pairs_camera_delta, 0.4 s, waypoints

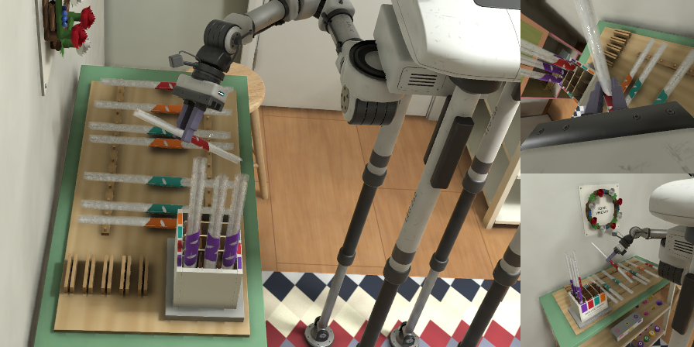R -162 -81 1681, -37 93 -5, -74 -27 62, 15. Base. Camera 1366, 13 -71 -69

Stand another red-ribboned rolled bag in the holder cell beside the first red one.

position x=+50 y=-18 z=-91 rotation rx=-15.0 ry=-22.9 rz=-1.5 grip=-3 | base forward=+0 left=+0 turn_left=+0.0
